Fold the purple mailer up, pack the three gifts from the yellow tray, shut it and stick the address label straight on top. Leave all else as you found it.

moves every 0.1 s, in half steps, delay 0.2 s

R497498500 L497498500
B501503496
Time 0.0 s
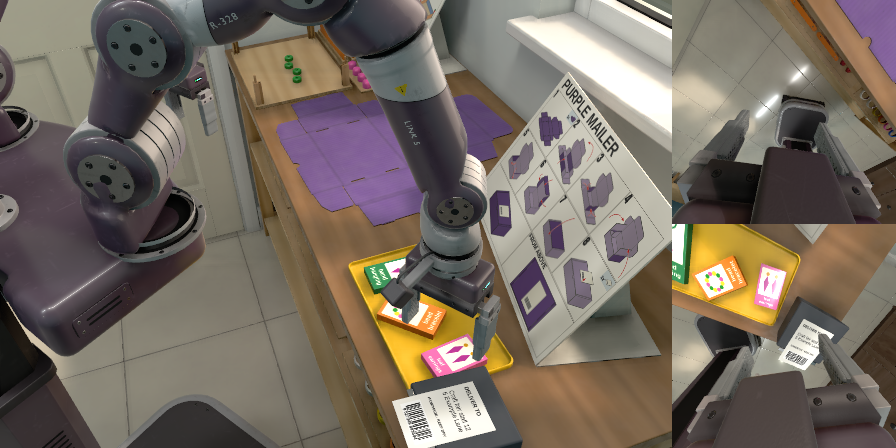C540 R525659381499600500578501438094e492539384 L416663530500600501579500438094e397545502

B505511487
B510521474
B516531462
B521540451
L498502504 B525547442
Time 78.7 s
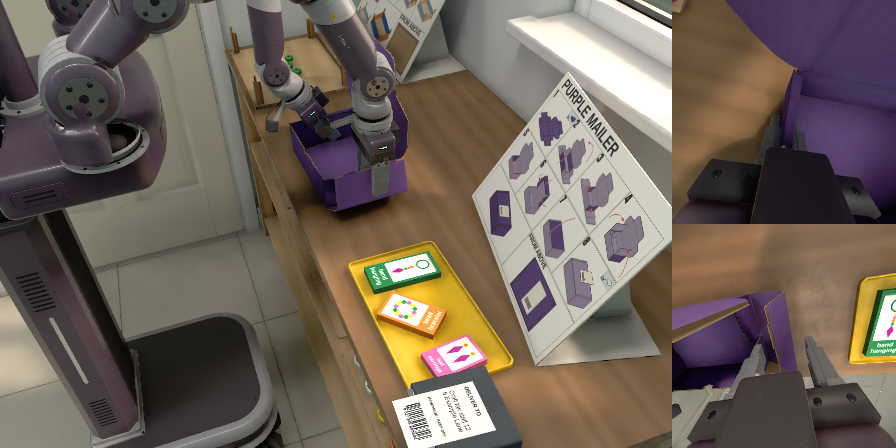C540 R505680490497600509534510407058e472563470 L488693559550584519535500406013e449576546

R488512525510502499500
R490498525517502501504
R492488524530502503500
R495480521542502502519
R499468525548504499500
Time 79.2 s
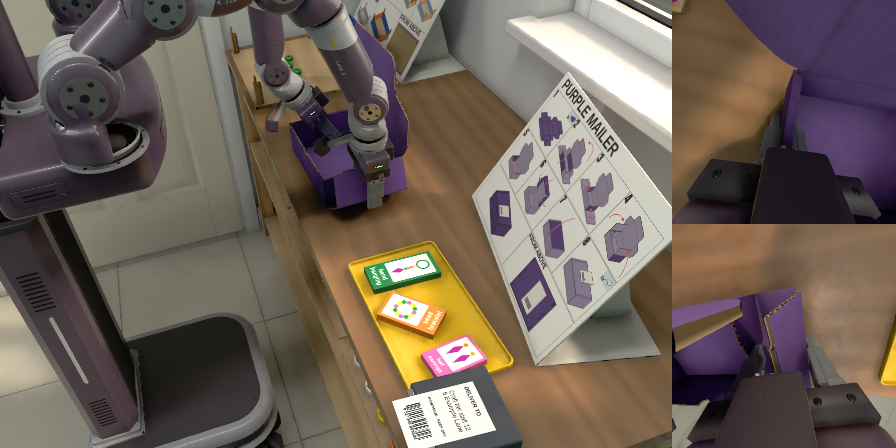C540 R503688496496598518534518408062e473571471 L488693559550584519535500406013e449576546

R504456531550508498512
R503450538551510499500
R503448541550510501500
R501458540542508505500
R500472535532504506492
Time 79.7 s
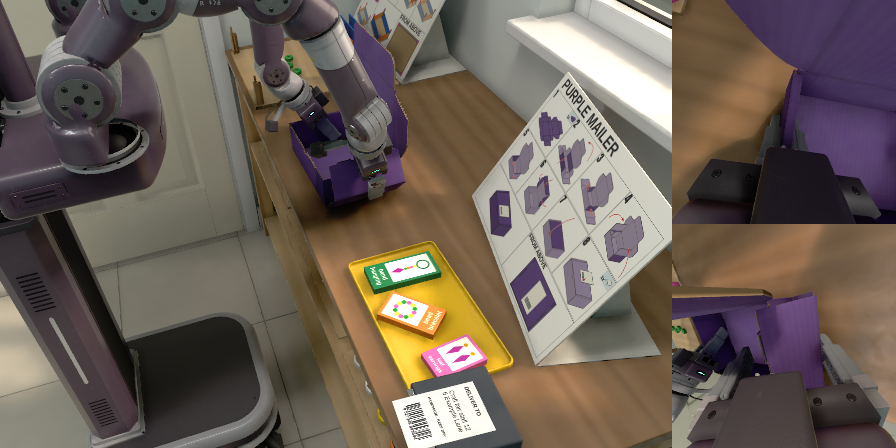C540 R503680504498582557529555421093e472571461 L488693559550584519535500406013e449576546

R499490517520500504500
R500504500507500502486
R502508493
R502508493499500499491
R499506493
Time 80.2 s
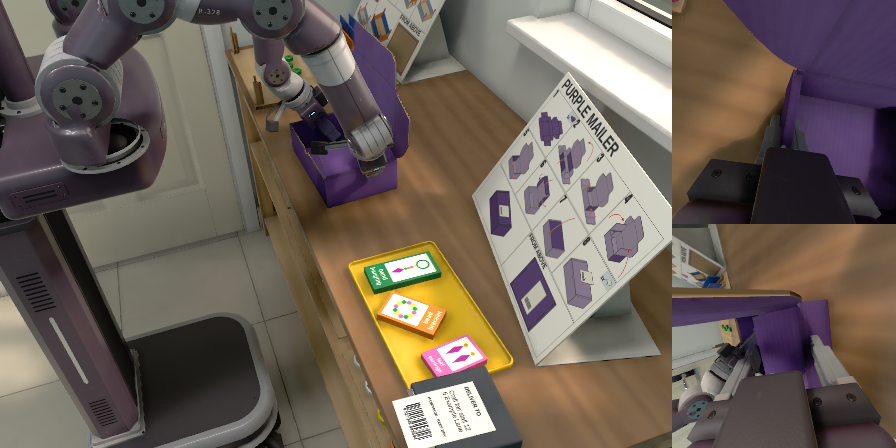C540 R504674510498567575524573436071e472574458 L488693559550584519535500406013e449576546

R497504497
hold
hold
R499498501
hold
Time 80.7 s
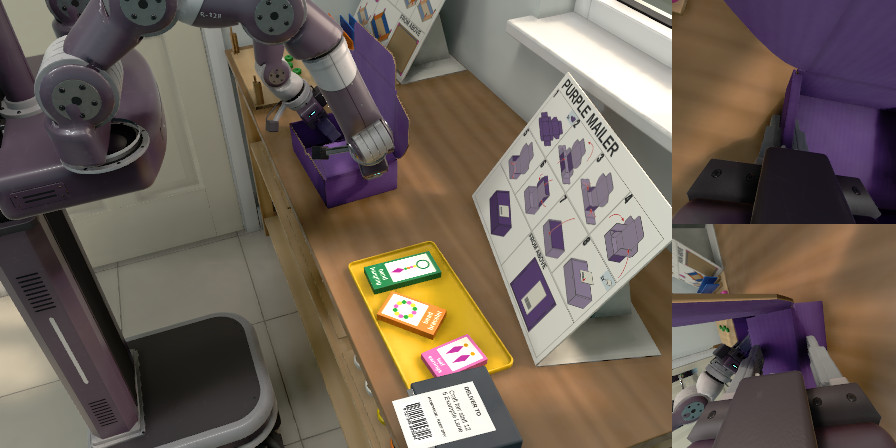C540 R504676509499567574524572435063e473575457 L488693559550584519535500406013e449576546

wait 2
R500502503490498498500
R501510507478496496500
R500518511466494496500
R497522511456492497496
R494524505452490498500
R491524502450490499494
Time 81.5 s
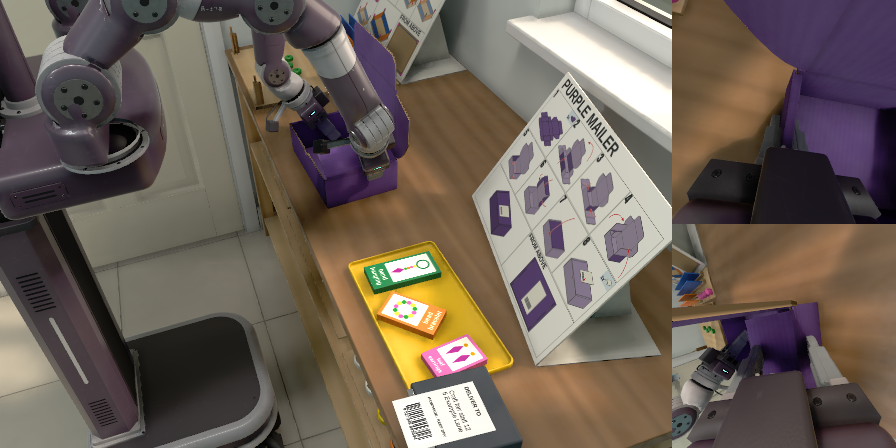C540 R504678510498578563528561426062e472573462 L488693559550584519535500406013e449576546

R492526497449492501500
R492530494451496497489 L500500500
R499534490458500487500
R500536492468500477491
R502528493489500467500
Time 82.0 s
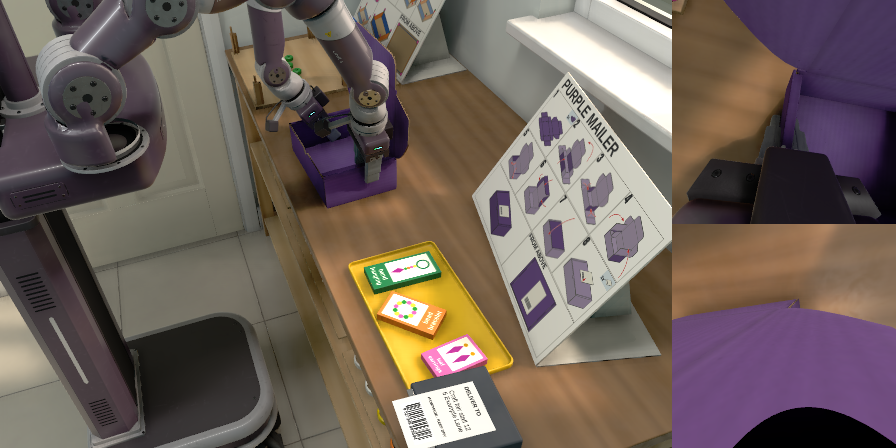C540 R503685509495598521534522409042e471571478 L488693559550585519535500406013e449576546

R500522497509500462496
R500512500513500469500
R498510504509500478500
R500510503506500480500
R500512503502500479500
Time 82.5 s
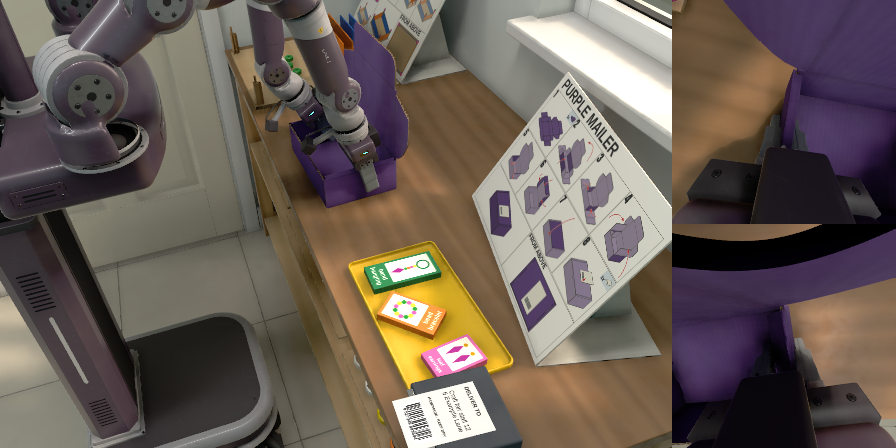C540 R504691507520597512536505407030e467572483 L488693559550585519535500406013e449576546

R501512501499502479496
R504514502497504476508
R504512504499504479497
R503508500
R502506496500500497490
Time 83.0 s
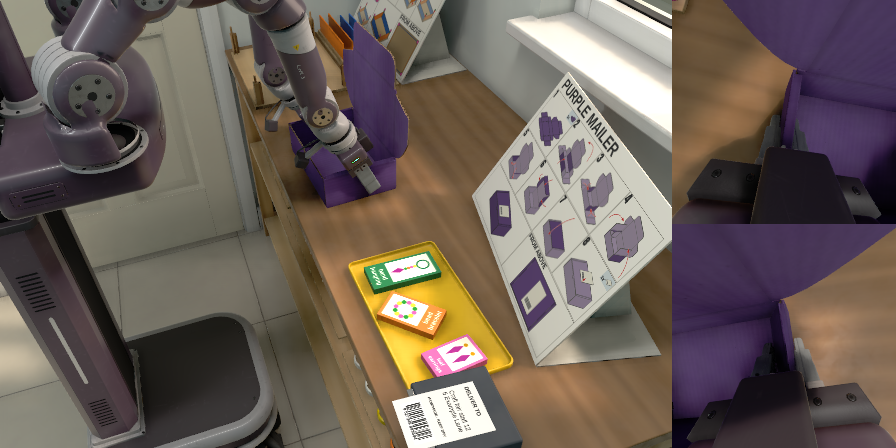C540 R505693508540590518536502407031e462575483 L487693559550585519535500406013e449576546

R503502492499500499490
R503502489499500499490
R502500490500500500490
R502500493497500500491
R500500494497500500492
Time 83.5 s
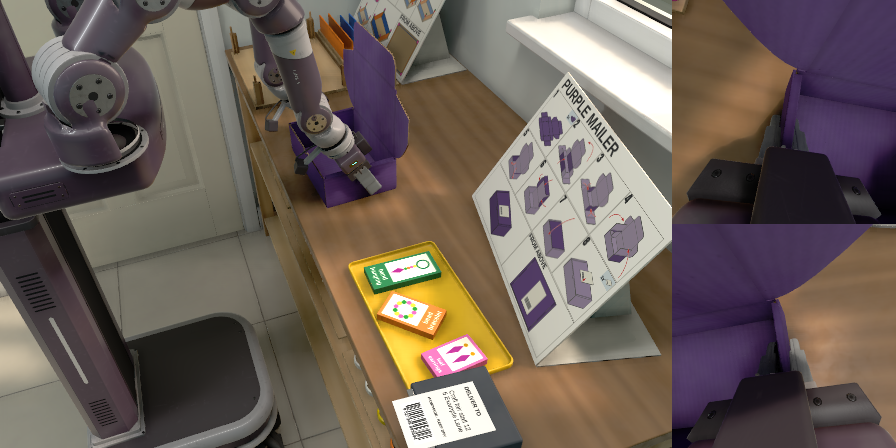C540 R506693506544588517535501406018e462576483 L487693559550585519535500406013e449576546

R499500496499500499493
hold
R499500499
hold
hold
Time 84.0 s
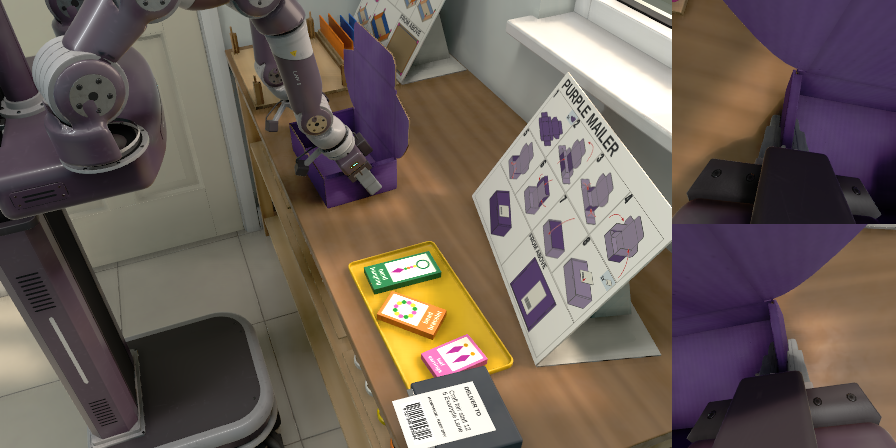C540 R506693506545588517535500406013e462576482 L488693559550584519535500406013e449576546

R497500500500498500509
hold
R501502501503500492507
R501504504505500485500
R500514503505500487500
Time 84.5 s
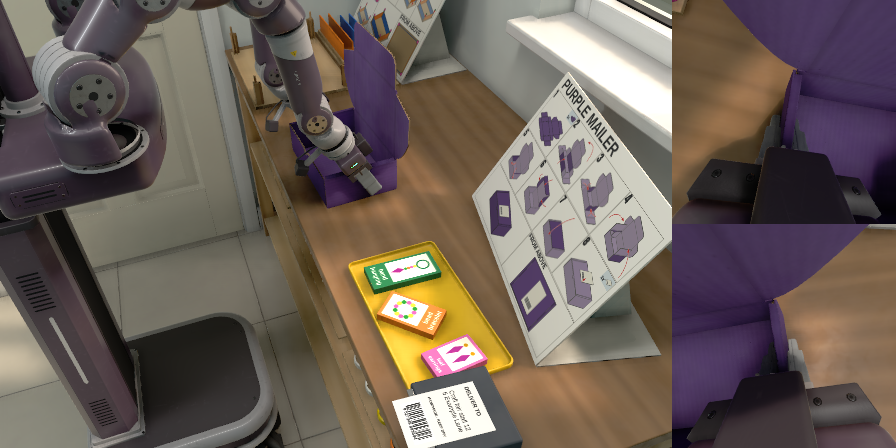C540 R506693506544588517535500406014e462576482 L488693559550585519535500406013e449576546

R499524501
R499528501
R499528501
R499528501
hold
